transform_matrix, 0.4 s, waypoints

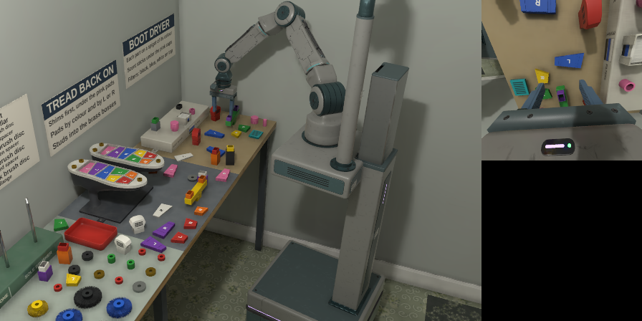R 583 -117 118, 1 1 -100, 99 15 1, 69. Base. Camera -550 1709 1174, 42 -74 -52, -86 -51 3
matrix: -0.154 0.988 0.007 0.583 0.988 0.154 0.007 -0.117 0.006 0.008 -1.000 0.118; gripper: 0.069
base: 0.000 0.000 0.000

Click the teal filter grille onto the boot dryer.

matrix: -0.143 0.990 0.004 0.468 0.990 0.143 0.006 -0.172 0.006 0.004 -1.000 0.096
